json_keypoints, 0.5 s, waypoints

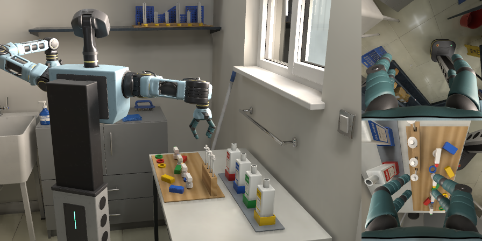R 271 -441 256, -1 -1 -100, -48 88 0, 43, tips 19 -30 131, 19 30 131, -19 29 131, -19 -30 131. L 341 410 436, 0 0 -100, 0 -100 0, 112, tips 19 66 131, 19 -66 131, -19 -66 131, -19 66 131. Base. Camera -1424 -888 840, 91 30 -28, 31 -95 0
{"right": {"points": [272.1, -440.2, 376.4, 286.3, -468.9, 256.4, 255.7, -413.3, 256.3], "thumb": [18.6, -29.9, 131.0], "index": [18.6, 29.8, 130.9], "middle": [-18.6, 29.5, 130.9], "ring": [-18.6, -29.7, 130.7]}, "left": {"points": [340.9, 409.7, 555.7, 340.8, 343.9, 435.7, 340.8, 475.6, 435.7], "thumb": [18.6, 66.1, 131.0], "index": [18.6, -66.1, 131.0], "middle": [-18.6, -66.1, 131.0], "ring": [-18.6, 66.1, 131.0]}, "base": [0.0, 0.0, 0.000]}

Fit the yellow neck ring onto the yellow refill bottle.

{"right": {"points": [363.0, -270.6, 287.4, 377.9, -298.0, 167.3, 347.5, -242.7, 167.5], "thumb": [18.6, -29.6, 131.0], "index": [18.6, 30.3, 131.3], "middle": [-18.6, 29.9, 131.0], "ring": [-18.6, -30.1, 130.8]}, "left": {"points": [341.4, 410.0, 555.7, 341.3, 344.1, 435.7, 341.3, 475.8, 435.6]}}
